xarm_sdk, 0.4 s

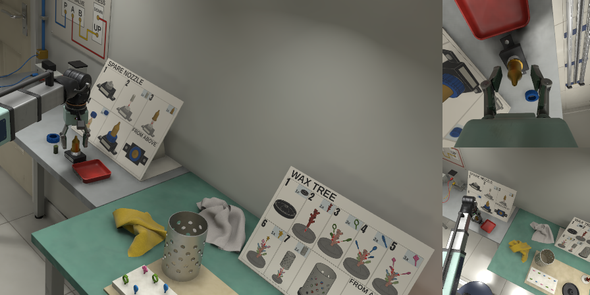R 649 238 57, 0 0 -100, -94 34 0, 57. Camera -167 -1031 922, 69 55 -47, 68 -71 17
arm.set_servo_cartesian([648.6, 238.0, 56.6, -179.9, 0.0, -110.1])
arm.set_gripper_position(502)

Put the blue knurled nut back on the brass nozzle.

arm.set_servo_cartesian([649.6, 310.8, 52.6, -179.9, -0.1, -83.3])
